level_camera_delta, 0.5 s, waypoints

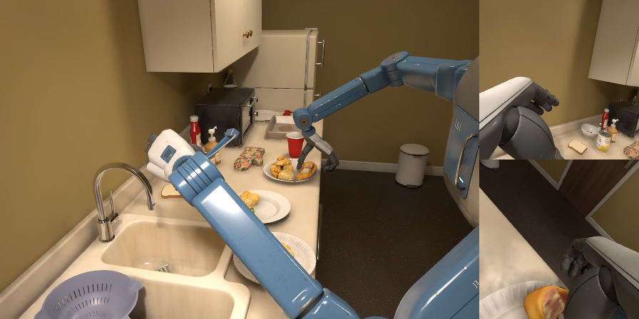R 341 748 1573, -19 98 3, 98 19 7, 101, tips 22 -5 177, 33 114 149, 7 120 157, -19 111 150, -45 97 129. L -138 369 863, 15 55 82, 80 42 -43, 136, tips 21 15 175, 30 -148 177, 6 -149 178, -18 -150 173, -40 -147 146. Camera 759, -1 40 91, 100 3 0

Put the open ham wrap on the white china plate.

R493502459497517503501t499500500i500500500m500500501r500500500 L500500500500500500500
